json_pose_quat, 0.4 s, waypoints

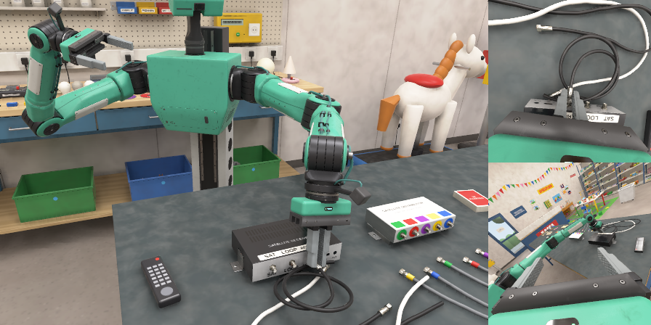R 564 -12 377, 4 98 -19, 95 -10 -31, 110. L 817 548 40, 34 3 -94, 57 -80 18, 11. Camera 1405 549 492, -89 -23 -40, -25 97 1
{"right": {"position": [0.564, -0.012, 0.377], "rotation": [0.507, -0.636, -0.438, -0.383], "gripper": 0.110}, "left": {"position": [0.817, 0.548, 0.040], "rotation": [0.039, 0.935, 0.312, 0.167], "gripper": 0.011}}

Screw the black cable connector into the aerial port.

{"left": {"position": [0.814, 0.551, 0.040], "rotation": [0.250, 0.886, 0.327, 0.212], "gripper": 0.026}}
